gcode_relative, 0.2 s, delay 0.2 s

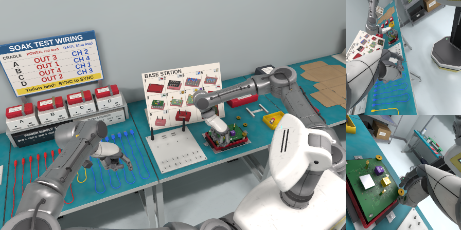R 552 -215 56, 0 2 -100, -96 -29 0, 26, tips 15 30 134, 26 71 136, 6 72 135, -11 44 71. L 512 322 230, 0 14 -99, -6 99 14, 0, tips 27 -85 102, 31 -119 131, 6 -44 70, -11 -41 63. Base. Camera -113 455 998, 65 -40 -65, -54 -84 -1

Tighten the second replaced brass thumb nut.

T1 G91 G1 X0.0 Y0.0 Z0.0 A-0.2 B0.0 C0.3 S25.6
